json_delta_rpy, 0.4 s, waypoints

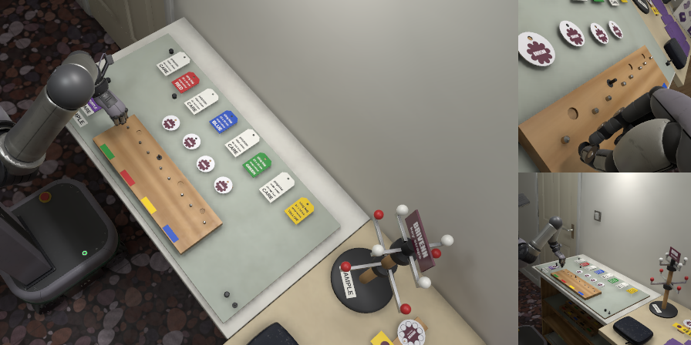R 373 -103 85, 0 1 -100, 17 -99 -1, 0, tips 13 31 104, 14 47 105, 5 37 60, -8 34 54. Base. Camera 117 -827 1314, 35 26 -90, 76 -64 11

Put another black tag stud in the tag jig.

{"arm": {"position": {"x": 30.2, "y": -41.2, "z": -7.1}, "rotation": {"roll": -0.6, "pitch": -0.1, "yaw": -9.8}, "thumb": {"thumb_x": 0.2, "thumb_y": 1.1, "thumb_z": 0.3}, "index": {"index_x": 0.1, "index_y": -1.2, "index_z": 0.0}, "middle": {"middle_x": 0.0, "middle_y": 0.0, "middle_z": -0.1}, "ring": {"ring_x": 0.0, "ring_y": 0.0, "ring_z": 0.4}}, "base": {"forward": 0.0, "left": -0.1, "turn_left": 0.0}}
